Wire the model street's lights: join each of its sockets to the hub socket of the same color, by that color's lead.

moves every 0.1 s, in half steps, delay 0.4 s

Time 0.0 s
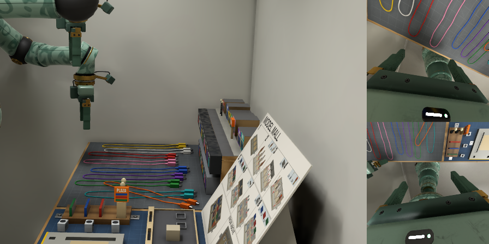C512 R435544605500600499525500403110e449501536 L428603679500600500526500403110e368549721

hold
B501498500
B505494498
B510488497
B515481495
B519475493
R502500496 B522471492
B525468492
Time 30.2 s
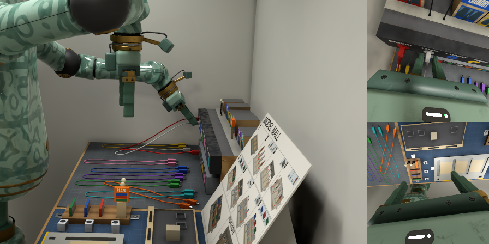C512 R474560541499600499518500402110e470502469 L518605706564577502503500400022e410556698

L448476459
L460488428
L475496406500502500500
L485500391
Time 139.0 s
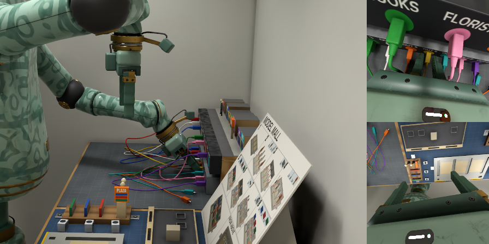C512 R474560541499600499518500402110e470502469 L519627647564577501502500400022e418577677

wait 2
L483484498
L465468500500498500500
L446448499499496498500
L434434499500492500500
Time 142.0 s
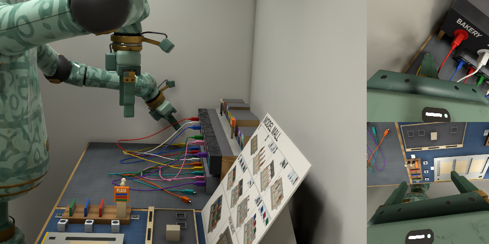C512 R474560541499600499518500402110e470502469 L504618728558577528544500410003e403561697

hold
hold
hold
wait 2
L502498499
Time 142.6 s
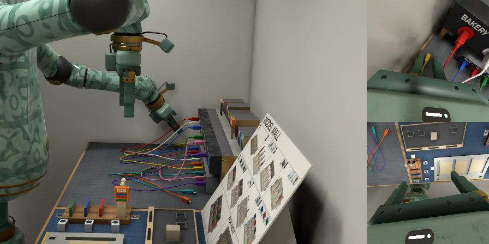C512 R474560541499600499518500402110e470502469 L504619728558576528544500410022e403561697

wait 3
L504514500500500500504
L510528501
L510536501
L508534502
L505532501
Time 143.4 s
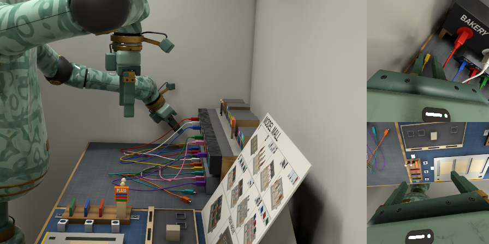C512 R474560541500600499518500402110e470502469 L505620728558576528544500410026e404562696

L505526501
L504522502
L503518501
L500510500
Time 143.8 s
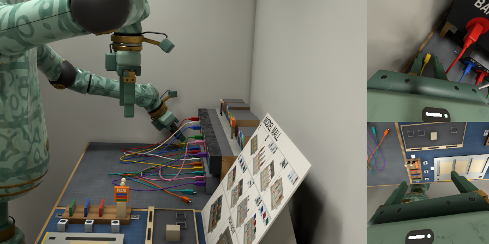C512 R474560541499600499518500402110e470502469 L507627729558576528543500410026e407564694

hold
hold
L500500500500498500474
hold
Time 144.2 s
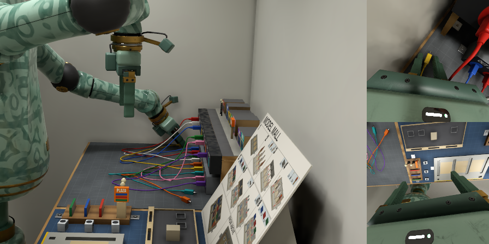C512 R474560541499600499518500402110e470502469 L508631729558576528543500410026e410566691

hold
hold
hold
hold
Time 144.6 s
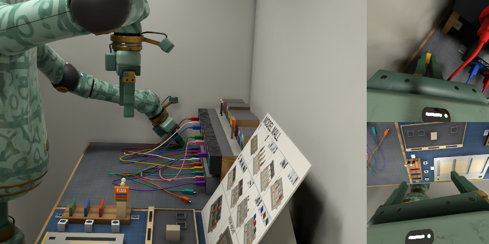C512 R474560541499600499518500402110e470502469 L508631729558576529544500410011e410566691

L495480499
L491458496
L488434488
L485420479
L480410470
L480406463498502501500
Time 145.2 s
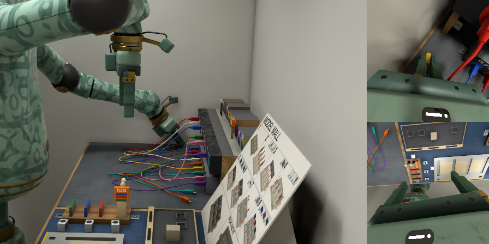C512 R474560541499600499518500402110e470502469 L507630729558576529544500410011e410566692

L486416448498504501500
L491428433498506501500
L501454418500516500500
L510476406500526500500
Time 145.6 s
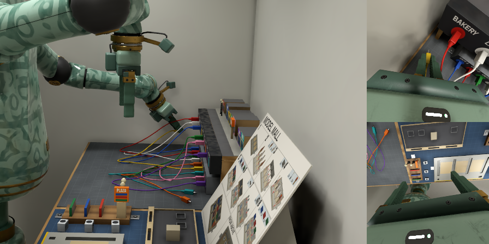C512 R474560541499600499518500402110e470502469 L504615725558576529545500410011e402561698

L516492400500530500500
L518496399498530501500
L518498399498528501500
L518498399500528500500
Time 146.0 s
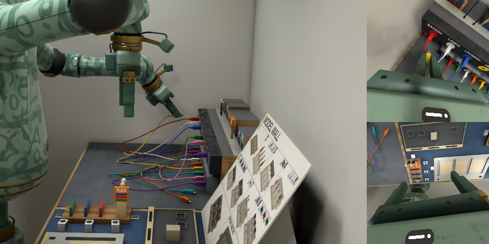C512 R474560541499600499518500402110e470502469 L502600712559576526539500408011e397556701

L515496410500524500500
L512496426500520500500
L509498448499514498500
L506498466499510498500
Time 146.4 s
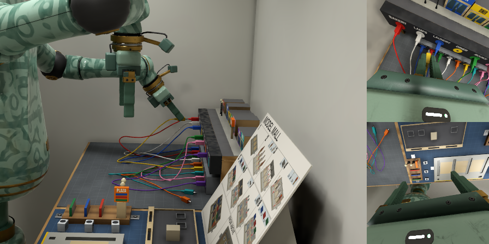C512 R474560541499600499518500402110e470502469 L506599689563577511517500401011e402560698

hold
L500498496
hold
hold
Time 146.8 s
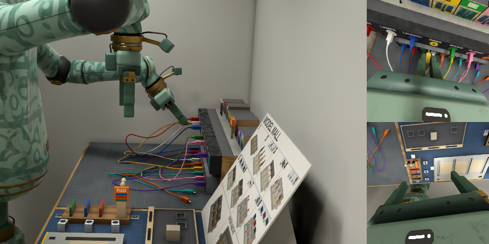C512 R474560541499600499518500402110e470502469 L509598676564577503505500400011e404562696

hold
L507512500
L514524501
L520530502
L522528501
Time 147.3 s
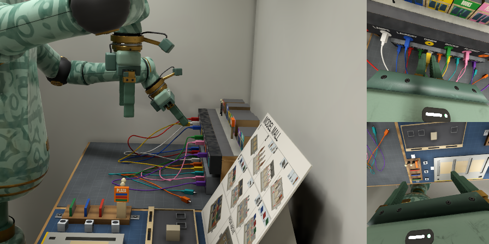C512 R474560541499600499518500402110e470502469 L509598674565576502503500400011e405562696

L523518500
L523508500
L523500500
L523498500
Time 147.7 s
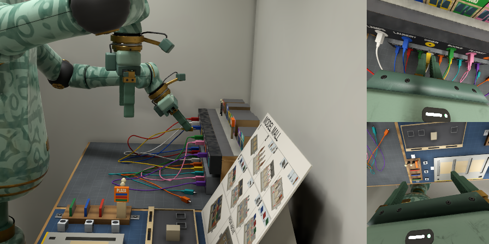C512 R474560541499600499518500402110e470502469 L512603674564576502503500400011e407564694

L523498500500500500500
L527500503
L523500503
hold
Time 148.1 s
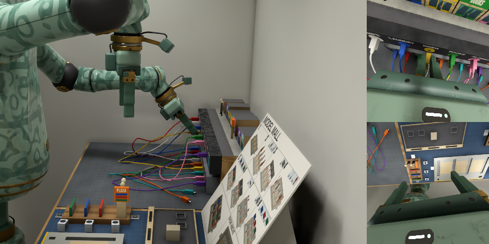C512 R474560541500600499518500402110e470502469 L517605674564577502503500400011e411566691

hold
hold
L506500503
L498500501501500497511
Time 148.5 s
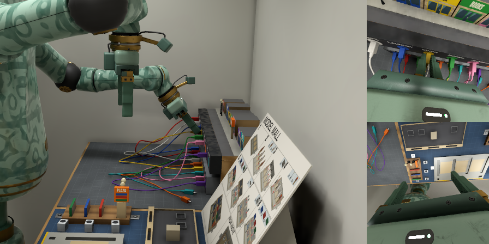C512 R473560541500600500518500402110e470502469 L519605674563577501502500400011e414566690

L498500501
hold
hold
hold
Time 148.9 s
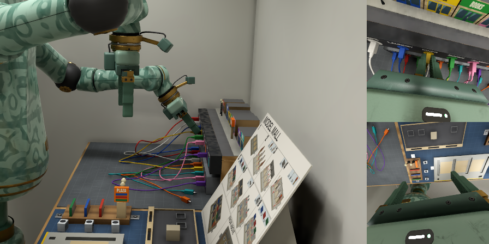C512 R474560541499600499518500402110e470502469 L519605674564577501502500400016e413566690

hold
hold
hold
hold
